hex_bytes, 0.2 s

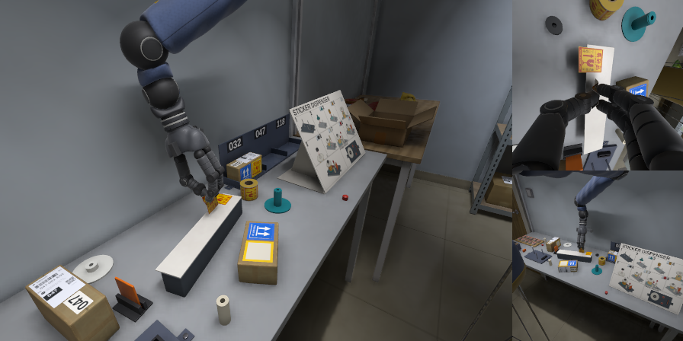R -132 340 555, 32 94 -12, 89 -34 -32, 0, tips 0 -9 176, 15 8 178, -15 8 178. Base. Camera 458, -1 45 89, 100 3 0

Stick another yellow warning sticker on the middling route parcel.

7D68D17747C48207EFFFF800800800800800800800800800800800800
